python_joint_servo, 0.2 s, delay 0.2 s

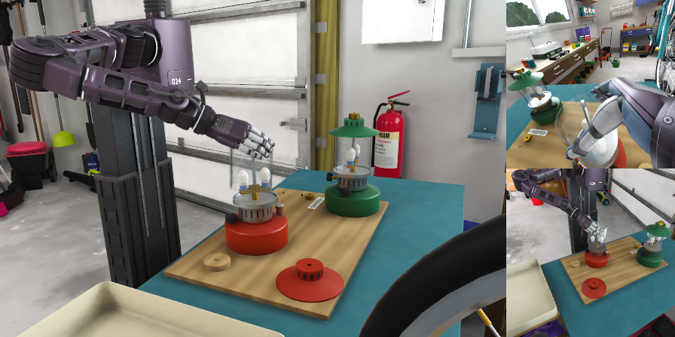R joints 65 81 -92 124 34 -15 104, 445 -180 1081, 12 76 -64, 99 -16 1, 81, tips 13 -20 99, 18 89 104, 3 86 106, -11 86 103, -24 82 89. Torso joints 803. Base. Camera 870 -968 1281, -46 84 -28, 88 47 -4
arm.servo_j([1.133, 1.412, -1.598, 2.170, 0.597, -0.259, 1.819])
arm.gripper.move(0.081)
arm.move_thumb(0.013, -0.020, 0.099)
arm.move_index(0.018, 0.089, 0.104)
arm.move_middle(0.003, 0.086, 0.106)
arm.move_ring(-0.011, 0.086, 0.103)
arm.move_little(-0.024, 0.082, 0.089)
torso.move(0.803)
base.move(0.000, 0.000, 0.000)

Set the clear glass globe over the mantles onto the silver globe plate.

arm.servo_j([1.016, 1.385, -1.538, 2.134, 0.438, -0.236, 1.932])
arm.gripper.move(0.080)
arm.move_thumb(0.012, -0.012, 0.102)
arm.move_index(0.018, 0.078, 0.107)
arm.move_middle(0.004, 0.076, 0.107)
arm.move_ring(-0.010, 0.083, 0.103)
arm.move_little(-0.024, 0.083, 0.088)
